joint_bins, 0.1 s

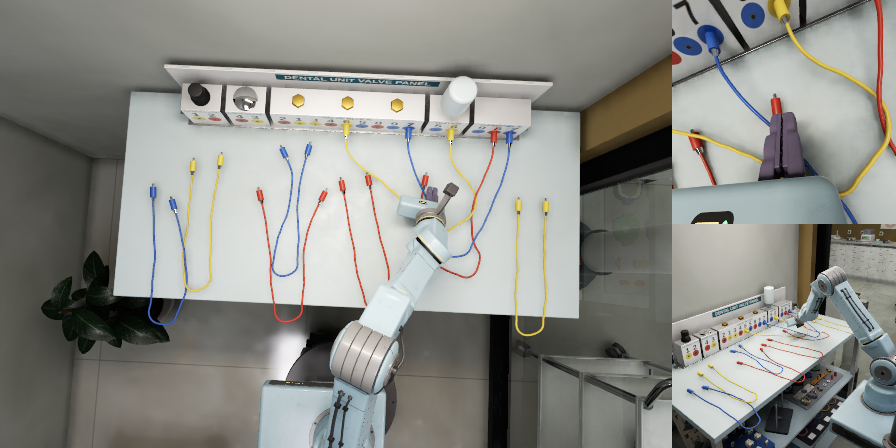R joints 0 40 -26 104 120 27 50, 687 -186 59, 76 -13 -64, -17 -98 -1, 0. Torso joints 539. Base. Camera 494 35 1264, 9 1 -100, 5 -100 0

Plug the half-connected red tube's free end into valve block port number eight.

131 128 132 124 122 126 133 19 128 128 128 128
